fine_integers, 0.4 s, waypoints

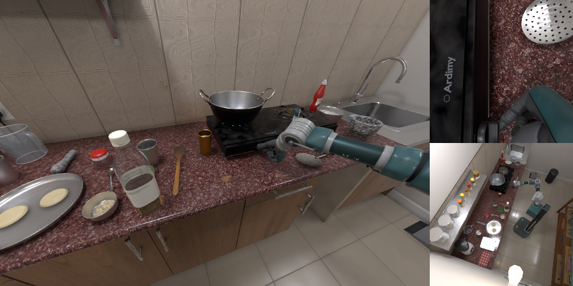R 656 -191 905, 58 62 -53, 15 -72 -68, 7, tips 15 31 124, 15 64 126, 7 44 73, -10 40 64, -22 39 58. Base. Head 2 35. Camera 142 0 1294, 82 3 -58, 4 -100 0
65618,-19073,90528,-22341,1260,-8008,722,1457,3147,12446,1499,6384,12590,654,4352,7264,-969,4041,6438,-2154,3922,5834,0,0,0,400,6110

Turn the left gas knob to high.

61569,-19507,93674,-22308,1264,-8003,1429,1539,2654,12444,1502,6880,12607,647,4355,7258,-972,4050,6404,-2144,3922,5888,-10,1,-1,291,6110
